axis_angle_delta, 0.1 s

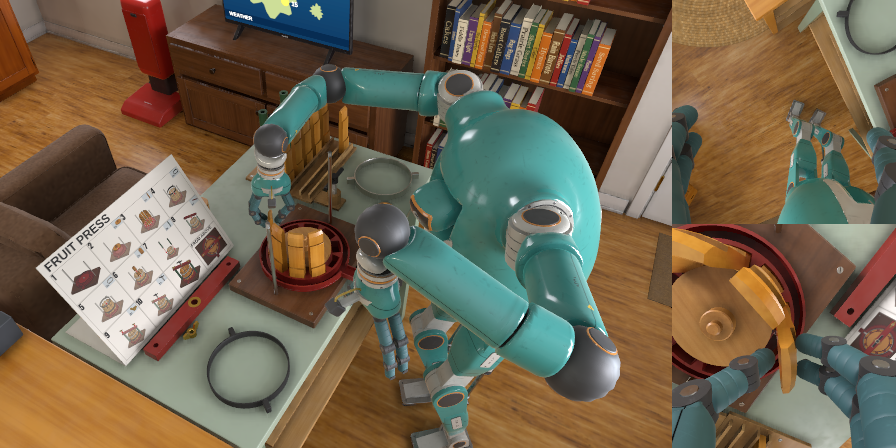R 507 -124 168, 7 0 -100, 100 2 7, 15, tips 0 -16 145, 12 17 146, -12 16 146. L 359 358 367, 1 -1 -100, 34 -94 1, 126, tips 0 75 145, 12 -74 147, -12 -74 147. Base. Camera 490 851 1129, -10 -69 -71, -99 14 0

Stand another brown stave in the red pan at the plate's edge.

right position: 0.0 0.0 0.3; gripper: 2.4; thumb: 0.0 -0.4 0.0; index: 0.0 0.4 0.0; middle: 0.0 0.4 0.0
left position: 0.0 0.0 0.0
